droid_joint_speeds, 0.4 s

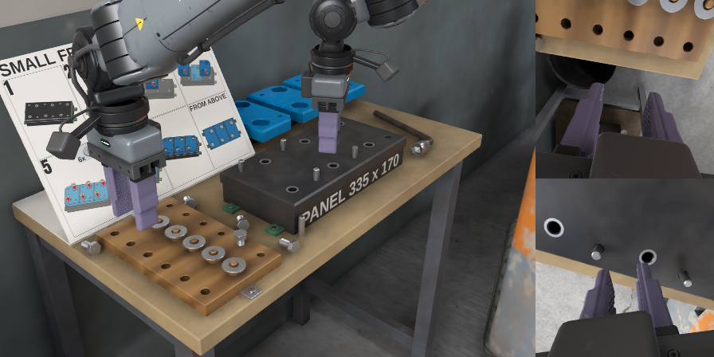R joints -28 25 -55 106 27 -68 3, 85 -98 99, 0 0 -100, 50 -87 0, 24. L joints -47 4 2 113 -10 -66 -80, 130 258 112, 0 0 -100, -100 0 0, 41. Torso joints 727. Base. Camera -434 608 511, 60 -64 -48, -74 -68 -1

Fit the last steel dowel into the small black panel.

[0.02, -0.03, -0.09, -0.04, 0.13, 0.06, 0.05, 0.74, 0.00, 0.00, -0.01, 0.00, 0.00, 0.00, 0.00, 0.57, 0.000, 0.000, -0.002, 0.000]
